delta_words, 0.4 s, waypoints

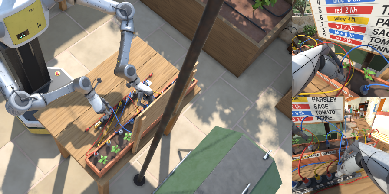R -30 1601 756, 55 82 16, 28 0 -96, 0, tips 18 41 122, 19 65 124, 7 49 67, -11 47 59. L 166 1538 754, 1 82 -57, -100 0 -3, 1, tips 18 -39 122, 19 -63 122, 7 -49 67, -11 -47 59. Base. Camera 1708, 10 88 47, 99 -11 0

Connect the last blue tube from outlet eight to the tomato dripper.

R right 1 down 30 away 3 tipaway 0t501513495i503486493m500499501r500500501 L left 2 down 29 near 5 tipaway 0 close 1t501488496i502511495m500500501r500500501
